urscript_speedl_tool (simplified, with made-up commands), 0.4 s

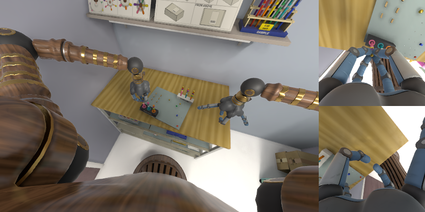R 402 629 317, 0 100 0, -40 0 -92, 18, tips 0 -19 163, 146 0 157, 0 19 163, -146 0 158. L -123 621 460, 0 100 1, 80 0 60, 8, tips 0 14 178, 14 1 178, 0 -14 178, -14 0 178. Base. Camera 1619, 0 84 54, 100 0 0

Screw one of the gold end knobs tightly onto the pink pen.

right: speedl(in_tool([0.000, 0.000, 0.000, 0.00, 0.00, 0.00]), a=5)
right: rq_move(231)
right: set_thumb([0.000, 0.000, 0.000])
right: set_index([0.000, 0.000, 0.000])
right: set_middle([0.000, 0.000, 0.000])
right: set_ring([0.000, 0.000, 0.000])
left: speedl(in_tool([-0.001, 0.001, -0.001, 0.00, 0.00, 0.00]), a=5)
left: rq_move(242)
left: set_thumb([0.000, 0.012, 0.004])
left: set_index([0.023, -0.001, 0.011])
left: set_middle([-0.002, -0.020, 0.010])
left: set_ring([-0.023, 0.002, 0.011])
set_base([0.000, 0.000, 0.000])
